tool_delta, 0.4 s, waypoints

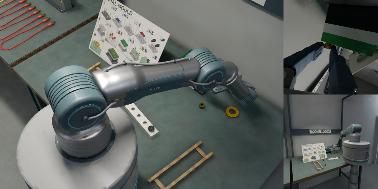R 316 1035 995, -37 19 91, -93 -2 -38, 22. Base. Camera 1156, 0 79 62, 100 0 0

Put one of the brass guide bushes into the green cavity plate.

R494500498493500499478 B500500500
